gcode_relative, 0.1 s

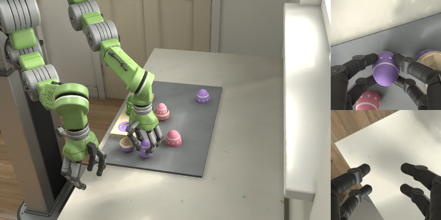R 370 -487 155, 0 0 -100, 38 92 0, 45, tips 19 -30 146, 18 30 146, -18 31 146, -18 -31 147. L 462 -224 61, 0 0 -100, -95 31 0, 20, tips 20 17 145, 18 -19 146, -18 -18 146, -18 19 146. Base. Camera 801 -1234 946, -21 79 -57, 97 23 -3

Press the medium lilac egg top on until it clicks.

T1 G91 G1 X0.0 Y0.0 Z0.0 A0.0 B0.0 C0.0 S45.2
T2 G91 G1 X-17.3 Y8.0 Z14.2 A0.0 B0.0 C0.0 S4.8
T2 M100 (thumb) -0.4 1.5 1.0
T2 M100 (index) 0.0 -2.0 1.5
T2 M100 (middle) 0.0 -2.5 1.6
T2 M100 (ring) 0.0 2.5 1.6
